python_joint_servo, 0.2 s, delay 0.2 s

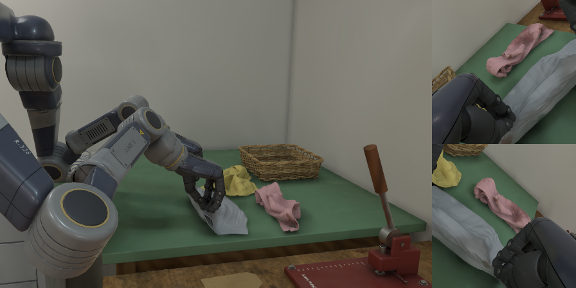R joints 15 54 -81 99 17 -72 57, 488 78 63, 16 11 -98, 90 38 19, 0, tips 15 39 123, 21 47 125, 4 44 124, -12 47 122, -28 49 110. L joints 91 29 -89 124 24 -72 14, 451 247 63, 19 -4 -98, -98 2 -19, 0, tips 15 -44 122, 22 -49 125, 6 -47 125, -12 -47 122, -28 -48 110. Torso joints 525. Base. Camera 471 -773 385, 4 98 -21, 100 -4 2
right.servo_j([0.256, 0.948, -1.413, 1.728, 0.300, -1.261, 0.993])
right.gripper.move(0.000)
right.move_thumb(0.015, 0.039, 0.123)
right.move_index(0.021, 0.047, 0.125)
right.move_middle(0.004, 0.044, 0.124)
right.move_ring(-0.012, 0.047, 0.122)
right.move_little(-0.028, 0.049, 0.110)
left.servo_j([1.580, 0.503, -1.552, 2.158, 0.410, -1.262, 0.251])
left.gripper.move(0.000)
left.move_thumb(0.015, -0.044, 0.122)
left.move_index(0.022, -0.049, 0.125)
left.move_middle(0.006, -0.047, 0.125)
left.move_ring(-0.012, -0.047, 0.122)
left.move_little(-0.028, -0.048, 0.110)
torso.move(0.525)
base.move(0.000, 0.000, 0.000)

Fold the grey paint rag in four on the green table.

right.servo_j([0.318, 0.855, -1.508, 1.799, 0.162, -1.250, 1.042])
right.move_thumb(0.020, 0.070, 0.105)
right.move_index(0.018, 0.026, 0.113)
right.move_middle(0.005, 0.036, 0.120)
left.servo_j([1.859, 0.579, -1.902, 2.208, 0.346, -1.093, 0.331])
left.move_thumb(0.021, -0.076, 0.104)
left.move_index(0.018, -0.027, 0.114)
left.move_middle(0.005, -0.036, 0.119)
